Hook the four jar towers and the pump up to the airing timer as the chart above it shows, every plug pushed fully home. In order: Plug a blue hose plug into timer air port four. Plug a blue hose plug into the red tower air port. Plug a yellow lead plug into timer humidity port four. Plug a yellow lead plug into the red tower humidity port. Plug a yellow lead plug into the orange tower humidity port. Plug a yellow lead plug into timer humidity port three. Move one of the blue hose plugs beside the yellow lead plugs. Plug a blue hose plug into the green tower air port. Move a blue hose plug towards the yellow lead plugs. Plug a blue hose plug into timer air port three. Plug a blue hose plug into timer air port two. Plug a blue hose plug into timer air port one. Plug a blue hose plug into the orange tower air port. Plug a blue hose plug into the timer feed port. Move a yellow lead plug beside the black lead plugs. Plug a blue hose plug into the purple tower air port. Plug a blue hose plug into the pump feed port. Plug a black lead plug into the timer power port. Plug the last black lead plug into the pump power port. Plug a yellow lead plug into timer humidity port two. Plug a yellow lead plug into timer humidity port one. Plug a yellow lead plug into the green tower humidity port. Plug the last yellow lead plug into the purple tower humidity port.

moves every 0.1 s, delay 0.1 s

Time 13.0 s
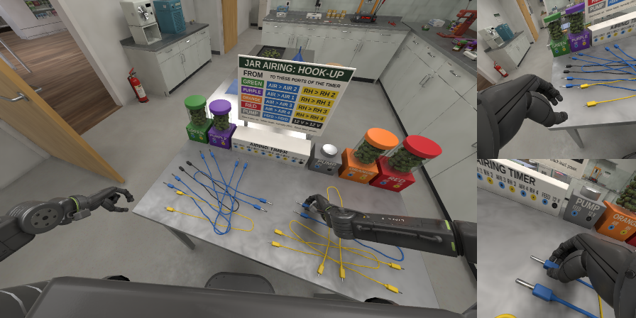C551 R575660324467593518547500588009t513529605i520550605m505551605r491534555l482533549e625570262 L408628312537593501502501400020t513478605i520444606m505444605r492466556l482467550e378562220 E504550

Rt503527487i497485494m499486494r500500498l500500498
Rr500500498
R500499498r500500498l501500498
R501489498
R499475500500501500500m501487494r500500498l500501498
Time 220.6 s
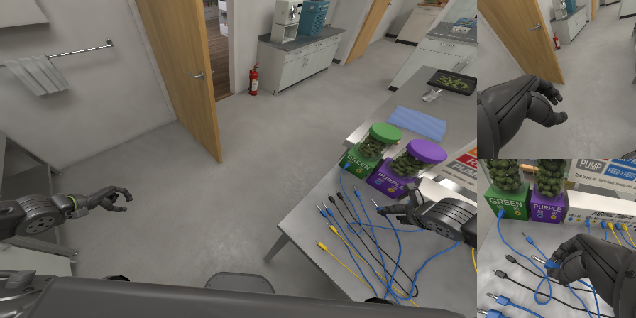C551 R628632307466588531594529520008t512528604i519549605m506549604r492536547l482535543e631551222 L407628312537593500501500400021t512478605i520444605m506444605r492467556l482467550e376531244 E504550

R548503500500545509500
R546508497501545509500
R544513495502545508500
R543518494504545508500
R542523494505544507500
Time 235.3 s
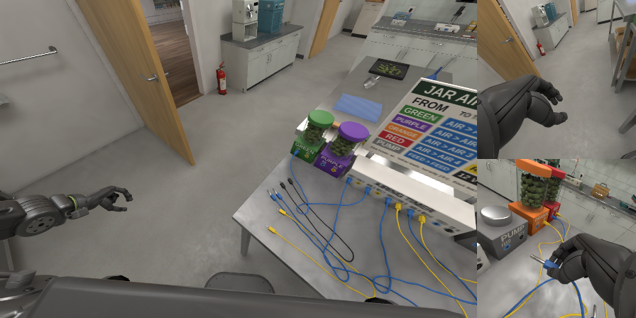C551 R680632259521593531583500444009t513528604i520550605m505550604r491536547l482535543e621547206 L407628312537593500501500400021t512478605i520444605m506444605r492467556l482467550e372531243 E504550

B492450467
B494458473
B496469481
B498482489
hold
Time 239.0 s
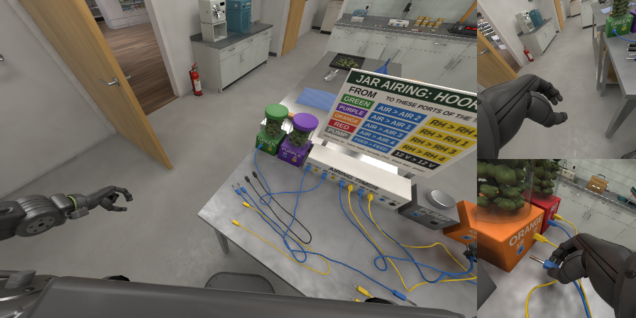C551 R694651275521593531583500444009t513529604i520550605m506550605r491536547l482535543e632557234 L407628312537593500501500400021t512478605i520444605m506444605r492467556l482467550e376531244 E504550

hold
hold
hold
R502500502500502500500
R505500505499504501500
R506499508
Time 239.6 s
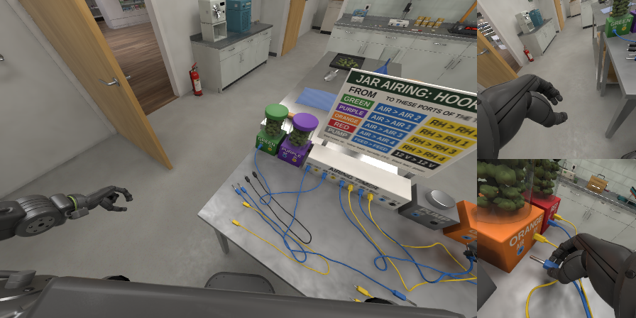C551 R694651276521593531582500443009t513529604i520550605m506550605r491536547l482535543e632557235 L407628312537593500501500400021t512478605i520444605m506444605r492467556l482467550e376531244 E504550

R506499509
R505499507
hold
hold
R500499500
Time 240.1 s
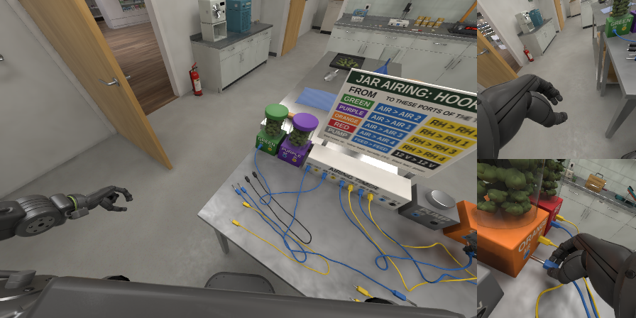C551 R696651278521593529581500441009t513529604i520550605m506550605r491536547l482535543e631559239 L407628312537593500501500400021t512478605i520444605m506444605r492467556l482467550e376531244 E504550

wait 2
R500499500
R501499501499500500500
R502499502
R503499504
R504499505
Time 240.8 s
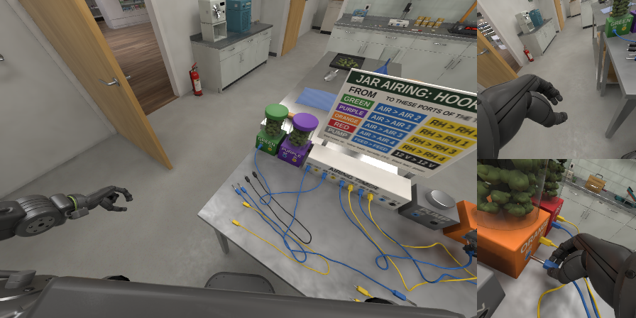C551 R697651279521594528581500441009t513529604i520550605m506550605r491536547l482535543e631559240 L407628312537593500501500400021t512478605i520444605m506444605r492467556l482467550e376531244 E504550

R505499507
R506499509
R506499510
R505499507
Rt504519492i498489495m499490495
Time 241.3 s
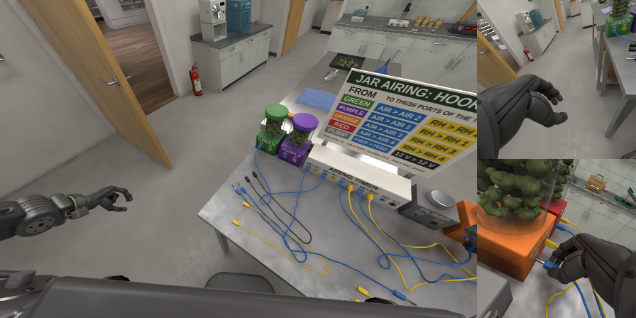C551 R699651282521594528581499441009t512529604i520550605m506550605r491536547l482535543e631561244 L407628312537593500501500400021t512478605i520444605m506444605r492467556l482467550e376531244 E504550

Rt505522491i498488495m499488495
Rt506525489i497487495m499487494
Rt506527488i497487495
hold
hold
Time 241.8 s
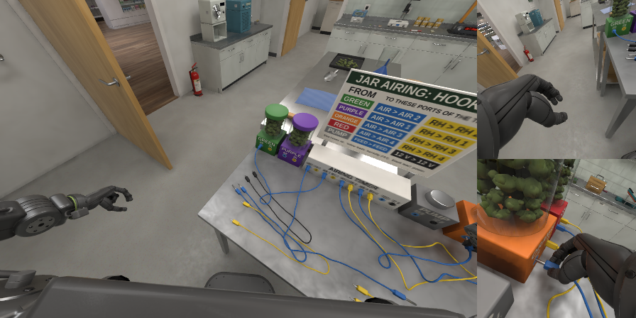C551 R700651283521594528581499441008t512529604i518549605m506550605r491536547l482535543e631561245 L407628312537593500501500400021t512478605i520444605m506444605r492467556l482467550e376531244 E504550

R501501505501504500500t507531484i499484493m498485492
R501502508501506500500t509540473i498478488m497479487
R502504508504504498500t509542471i497477488
R502504506505499496500t508543470i495476487m495477486
R504502504504495498500
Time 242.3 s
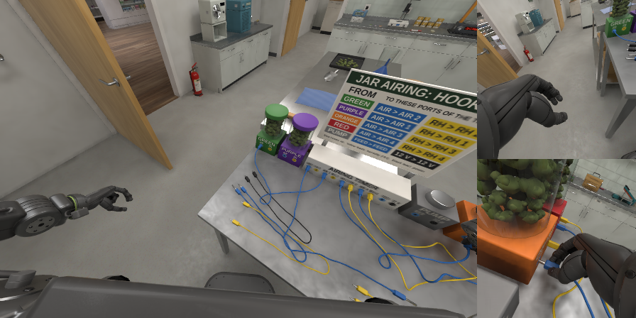C551 R700651284523593529578500438007t511530604i519549605m506550604r491536547l482535543e631562247 L407628312537593500501500400021t512478605i520444605m506444605r492467556l482467550e376531244 E504550

R505500505500493501500
R505499507496498503500
R503498510495503504500
R502500512498507501500t511543469
R502502513502507499500
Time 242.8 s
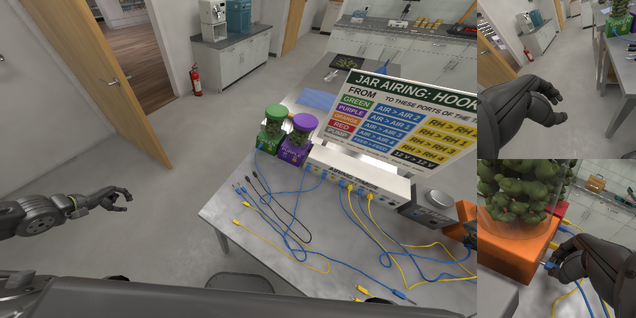C551 R701651285522594527579500439007t510529604i520548605m506549604r491536547l482535543e631562248 L407628313538593501501500400021t512478605i520444605m506444605r492467556l482467550e376531245 E504550

R504504513506503496500t510543470m498478487
R506505513506498496500
R506503510503494498500
R505501509500493501500
R504501508499497502500
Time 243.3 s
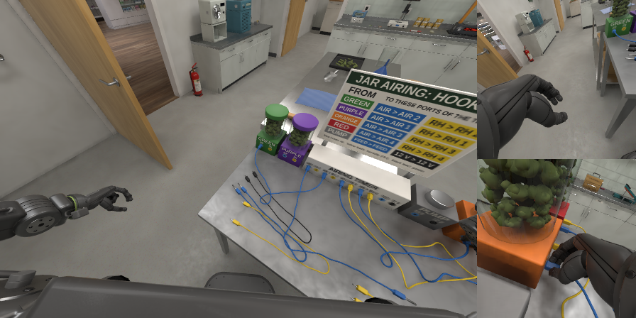C551 R703651287525592531579499438007t509529604i520548605m505549605r491536547l482535543e630564251 L407628313538593501501500400021t512478605i520444605m506444605r492467556l482467550e376531245 E504550

R503501509499501501500
R502502509
hold
hold
hold
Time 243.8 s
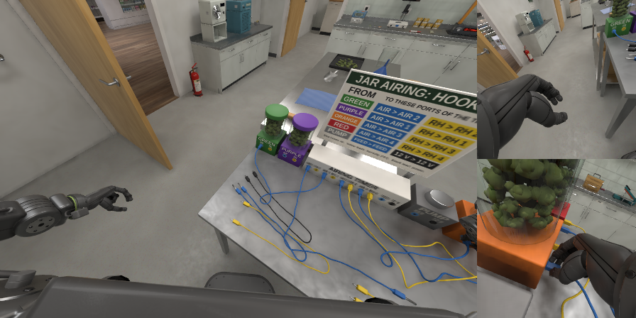C551 R703651288524593529578499437007t508529603i520548605m505550605r491536547l482535543e630565252 L407628313538593501501500400021t512478605i520444605m506444605r492467556l482467550e377531245 E504550

R501501504t505525489i498488495m499488494
R500500501t501500500i500499500m500499500
R500500500t500499500i500501500m500501500
R499498500t501499500i500501500m501501500
R497489496t501499500i500502500m500502500
R493476491t501498500i500503500m500502500
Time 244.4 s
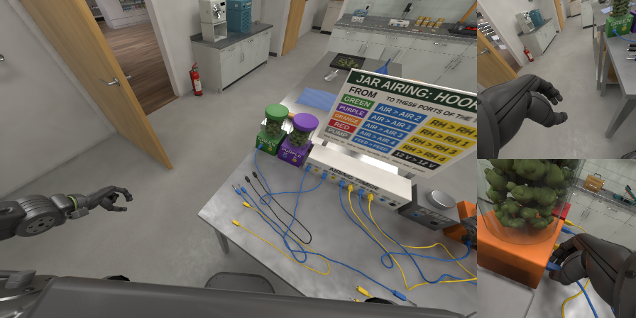C551 R702651287524593529578499438012t508527604i520550605m505552605r491536547l482535543e630564249 L407628312537593500501500400021t512478605i520444605m506444605r492467556l482467550e376531244 E504550

R485462479500500501500t502494500i500506500m500505500r500499503l500498502
R475452471500499501500t503496500i500505500m501504500l500499502
R457453474501494500500i500503500m501502500r500498506l500498505
R441460486501488500500t502500501r500500504l500500503
R429473506501482500500r500500503
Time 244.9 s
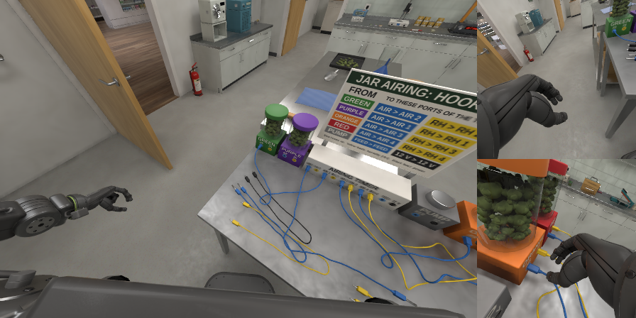C551 R693636279523593530580500440022t511522604i520556605m505556605r491534551l481533547e631555230 L407628312537593500501500400021t512478605i520444605m506444605r492467556l482467550e376531244 E504550

R423485522500478500500r500500502l501500501
R421494532500476500500t501500500l501500501
R420498536500475501500l500500501
R420499537500475501500r500500501l500500501
R419500537500474501500l500500501
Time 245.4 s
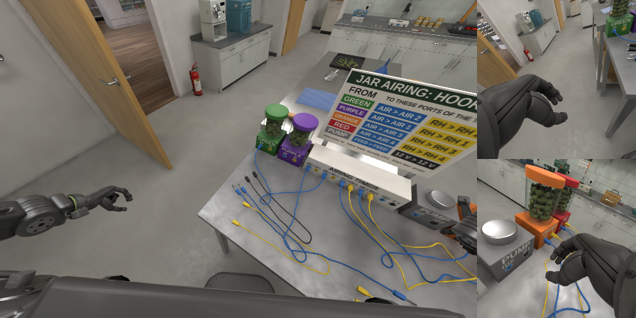C551 R664631289514593535594499466021t512522605i520556605m506556605r491535554l482534548e630551218 L407628312537593500501500400021t512478605i520444605m506444605r492467556l482467550e376531244 E504550

R419500537500474501500
R419500538500474501500r500499501
R419500538500475501500
R419500538501475501500
R420500537501475501500
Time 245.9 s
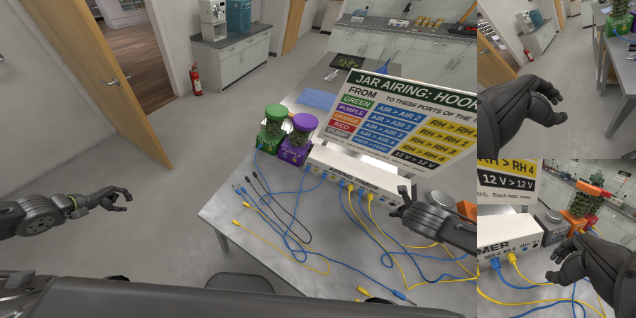C551 R632631304501593537600499499021t512522605i520556605m506556605r492534555l482534549e631553226 L407628312537593500501500400021t512478605i520444605m506444605r492467556l482467550e376531244 E504550

R420500537500475501500
R420500537500474501500
R420500537500474501500e492516557
R420500537500475500500e489515560
R421499537500475500500e484514562
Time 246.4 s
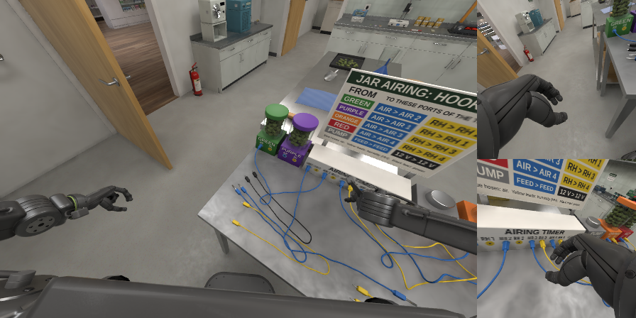C551 R600632319488593535594500533021t512522605i520556605m506556605r492534555l482534549e631559245 L407628312537593500501500400021t512478605i520444605m506444605r492467556l482467550e376531244 E504550

R421499537500475500500e479513563
R421499537500475501500
R422499537500475501500
R426499535501476501500
R436499530501480501500e469508546
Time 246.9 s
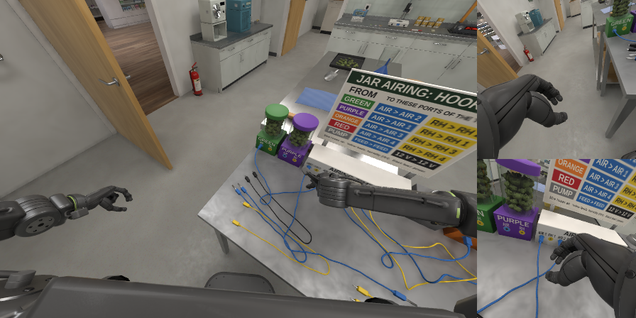C551 R569631334477593529578500562021t512522605i520556605m506556605r492534555l482534549e623564269 L407628312537593500501500400021t512478605i520444605m506444605r492467556l482467550e376530243 E504550

R449499523501484501500e474504536
R468499514500490500500
hold
R495499502
hold
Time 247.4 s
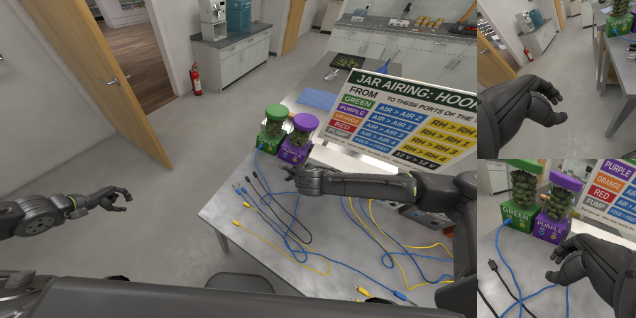C551 R553631342473593524566500575021t512522605i520556605m506556605r492534555l482534549e614566283 L407628312537593500501500400021t512478605i520444605m506444605r492467556l482467550e376530243 E504550

hold
hold
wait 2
R502500499
hold
hold
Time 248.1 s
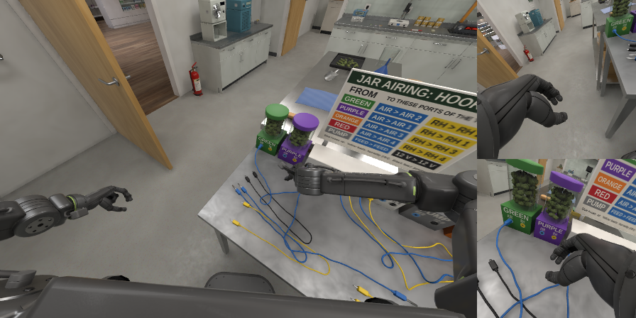C551 R553631342473593524566500575021t512522605i520556605m506556605r492534555l482534549e614566283 L407628312537593500501500400021t512478605i520444605m506444605r492467556l482467550e376530243 E504550

hold
hold
B500502499
B500510494
B499521488
B499532482
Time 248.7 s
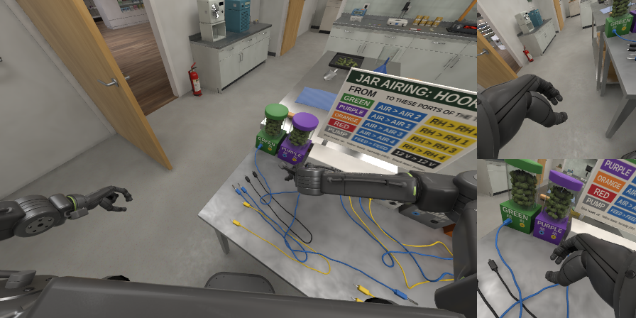C551 R552632342472593524566500575021t512522605i520556605m506556605r492534555l482534549e613566284 L407627312537593500501500400021t512478605i520444605m506444605r492467556l482467550e376530243 E504550

B499542477
R496498499 B499550473
B499556469
B499560467
B500562466
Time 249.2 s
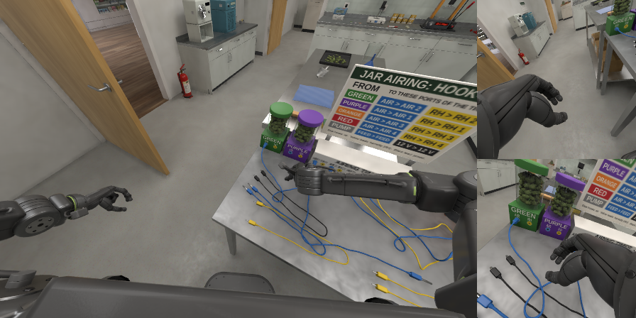C551 R553631342472593524566500575021t512522605i520556605m506556605r492534555l482534549e616566285 L407628312537593500501500400021t512478605i520444605m506444605r492467556l482467550e379530242 E504550

B500562466
B499560467
B499555469
B499548473
B499540478
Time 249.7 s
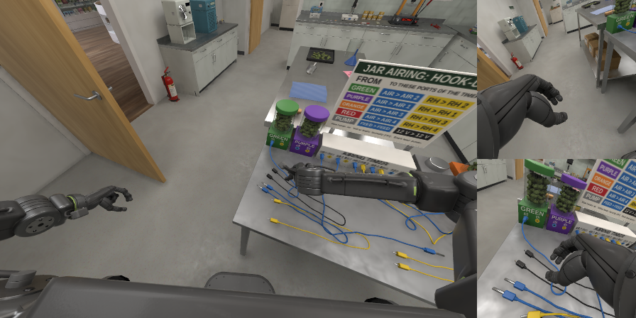C551 R554631342473593524566500575021t512522605i520556605m506556605r492534555l482534549e617566284 L408628312538593500501500400021t512478605i520444605m506444605r492467556l482467550e380530242 E504550

B499530483
B500519489
B500508495
hold
hold
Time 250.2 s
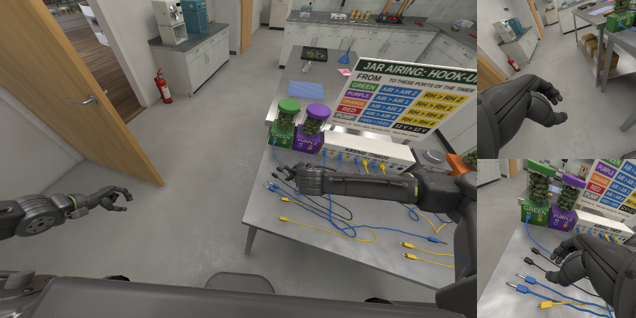C551 R554631342473593524566500575021t512522605i520556605m506556605r492534555l482534549e616566282 L408628312538593500501500400021t512478605i520444605m506444605r492467556l482467550e377530243 E504550

hold
hold
hold
hold
hold
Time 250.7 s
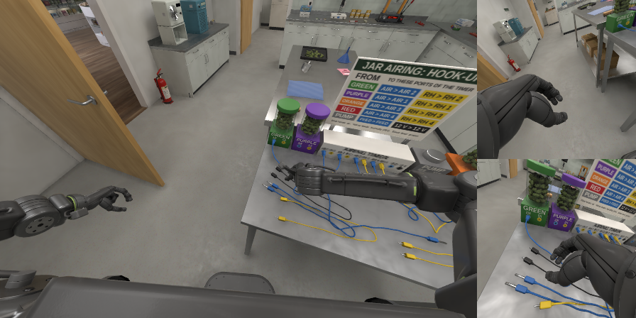C551 R553631342473593524566500575021t512522605i520556605m506556605r492534555l482534549e614566283 L407628312538593500501500400021t512478605i520444605m506444605r492467556l482467550e377530243 E504550

hold
R499512498
R496524498501499501500
R493535500
R492537502
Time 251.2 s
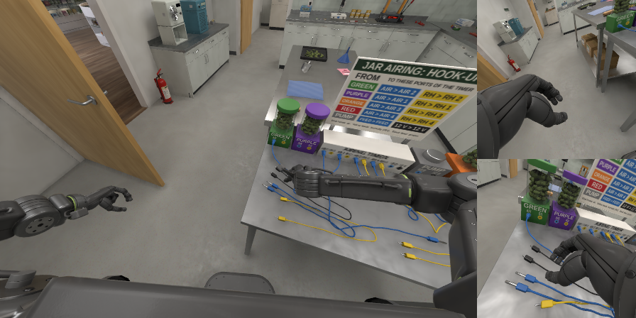C551 R552636342472593524566500575021t512522605i520556605m506556605r492534555l482534549e613568283 L407628312537593500501500400021t512478605i520444605m506444605r492467556l482467550e376530243 E504550

R494528502
R497516501e492507506
hold
hold
hold
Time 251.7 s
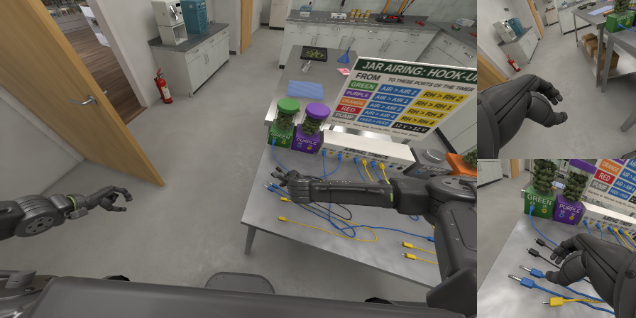C551 R550644343472593525565500576021t512522605i520556605m506556605r492534555l482534549e610573285 L407627312537593500501500400021t512478605i520444605m506444605r492467556l482467550e376530243 E504550

hold
R497511502500498500500
R494522506500496500500
R492531508500495500500
R491533508500495500500
R492531507
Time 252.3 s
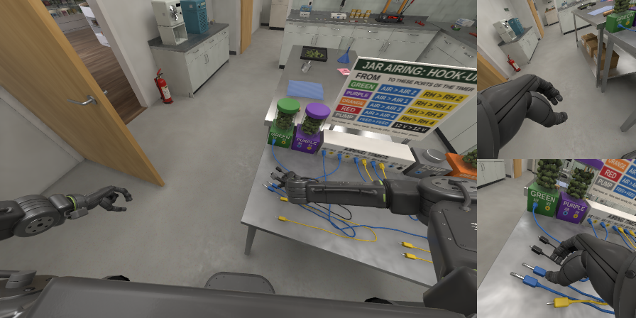C551 R549649345471593524563500578021t512522605i520556605m506556605r492534555l482534549e608576287 L407627312537593500501500400021t512478605i520444605m506444605r492467556l482467550e376530244 E504550

R493526505e485513507
R495517503
hold
Rt500502501i500496500m500495500l501499501
R500502500
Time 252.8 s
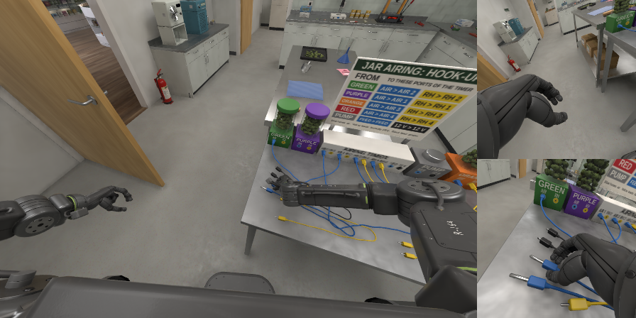C551 R546659347470593523561500579020t513523604i520556605m506556605r492534555l482534549e603580289 L407627312537593500501500400021t512478605i520444605m506444605r492467556l482467550e376530244 E504550

Rt500505500i500496500
Rt500506500i500495500m500496501
Rt500506500
Rt500502500i500499500m499500501
Rt501512496i499495498m499496498r500500499l500500499
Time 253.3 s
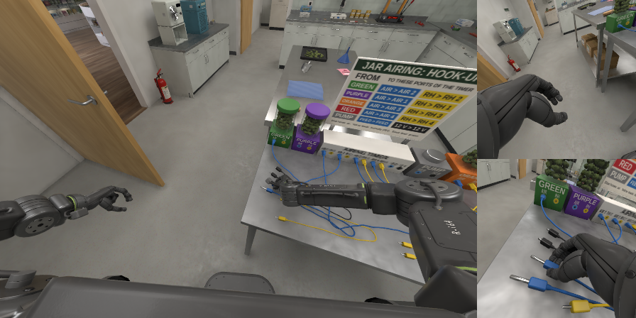C551 R546659348471593523561499579011t513527605i520551606m506551605r492534556l482533550e603581289 L407628312537593500501500400021t512478605i520444605m506444605r492467556l482467550e376530244 E504550

Rt502523490i498490496m499491495r500500497l500500498
Rt504530485i497485494m499487493
Rt504528486l501500498
Ri497484494m499486494r500500498l501500498
Rr500500498
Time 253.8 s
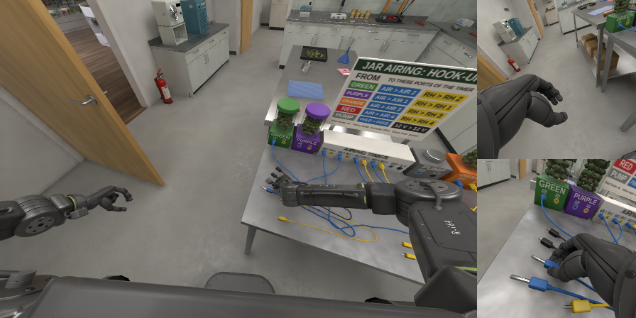C551 R546659347470593523561500579008t513530604i520551605m506551604r492533553l483533548e603581289 L407628312537593500501500400021t512478605i520444605m506444605r492467556l482467550e376530244 E504550

Rr500500498l500500498
hold
R501496498r500500498l500500498
R501488498
R501480498
R500474499t502521491i499488495m498490496r500501498l500501499
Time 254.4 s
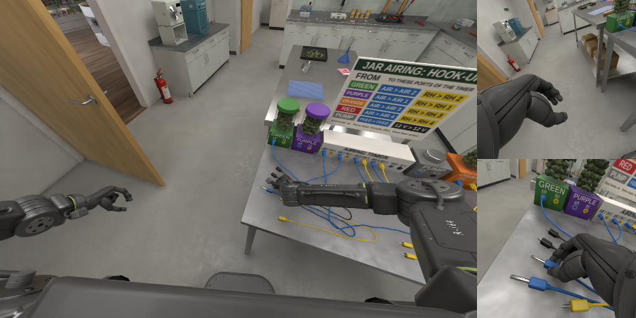C551 R546657347470593523561500579008t513530604i519551606m506551605r492533550l482533545e603580289 L407628312537593500501500400021t512478605i520444605m506444605r492467556l482467550e376530243 E504550

R501477499t502520492
R501484499i499489496l500501499
Rr500501499l500501499
hold
hold
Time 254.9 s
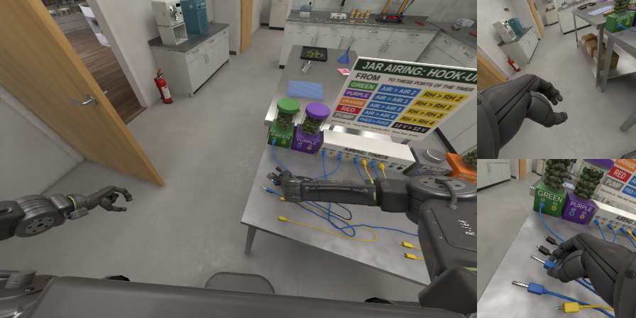C551 R546651347470593523561500579009t512529605i520550605m504551605r492534548l482534543e605577288 L407628312537593500501500400021t512478605i520444605m506444605r492467556l482467550e376530243 E504550

hold
R501490499e502492502
R501478499r499501499l500501500
R500463499
R500454499
R500453499t503523490i498488495m500489495r500501500e509477499
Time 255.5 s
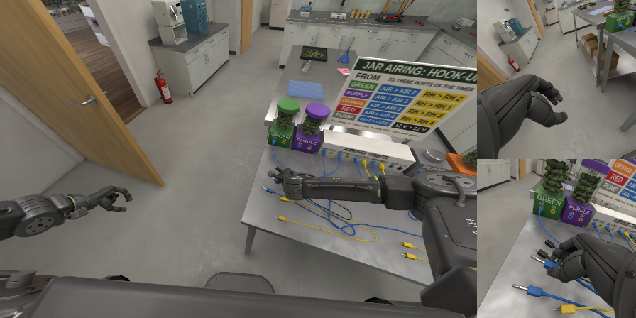C551 R546645347470593523561500579009t512529605i520550605m504551605r491535547l482535543e607573288 L407627312537593500501500400021t512478605i520444605m506444605r492467556l482467550e376530243 E504550

R501460499t503526488i497486494m500488494e508478499
R501473499t503528486i497485494m500487493
R501485499
Rt503521491i499489496m499490496
Rt503520492
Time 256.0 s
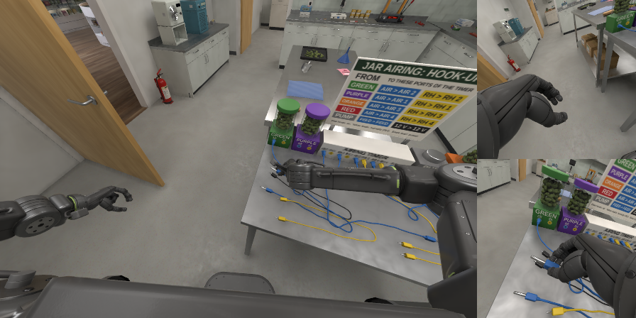C551 R546632347470593523561500579008t512530604i520550605m506551605r491536547l481536543e610567288 L407628312538593500501500400021t512478605i520444605m506444605r492467556l482467550e376531243 E504550

hold
Rm500490495
B500499501
B501492510
B503479527
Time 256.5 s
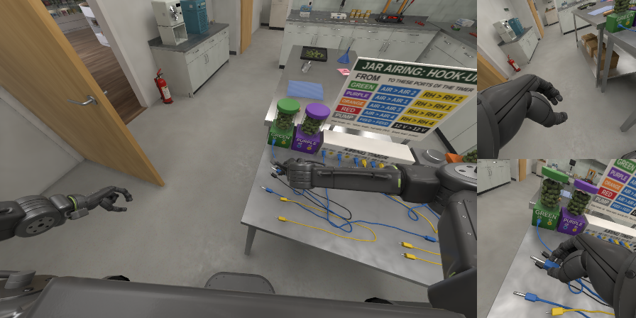C551 R546631347470593523561500579009t512529604i521550605m505551605r491536547l481536543e610566288 L407628312538593500501500400021t512478605i520444605m506444605r492467556l482467550e376531243 E504550

B506465545
B509455558
B510451563
B509453560
B506462549
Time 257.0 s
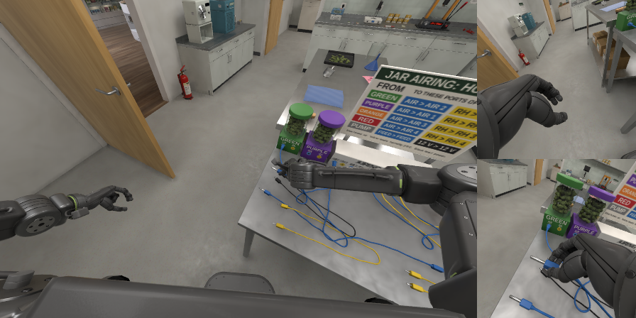C551 R547631347470593523561500579009t512529604i521550605m506551605r491536547l481536543e610566288 L408627312537593500501500400021t512478605i520444605m506444605r492467556l482467550e376531244 E504550

B504475533
hold
hold
hold
hold
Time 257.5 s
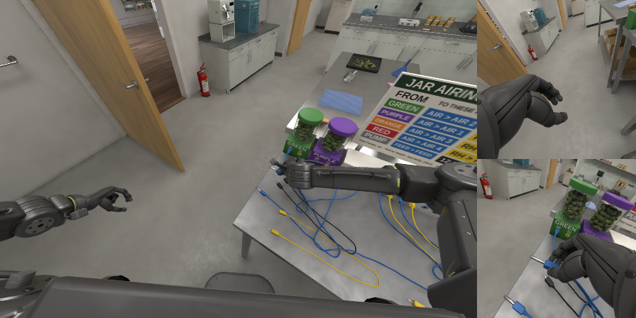C551 R545631347470593523561500579009t512529604i521550605m506551605r491536547l481536543e609566288 L407628312537593500501500400021t512478605i520444605m506444605r492467556l482467550e375530243 E504550

hold
hold
hold
hold
hold
